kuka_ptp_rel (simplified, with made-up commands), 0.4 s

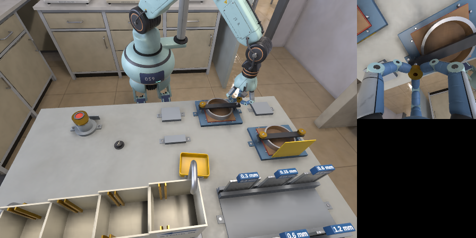R joints -38 38 86 -6 50 -166, 430 349 898, -1 0 -100, -89 -45 0, 22, tips 0 -20 131, 17 7 131, -17 7 131. Torso joints 263. Base. Camera 929 -84 1457, -62 18 -76, 24 97 4

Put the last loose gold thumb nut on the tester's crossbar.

PTP_REL {A1 -0.18, A2 0.51, A3 0.10, A4 -0.08, A5 -0.60, A6 0.28}
GRIP(6.7)
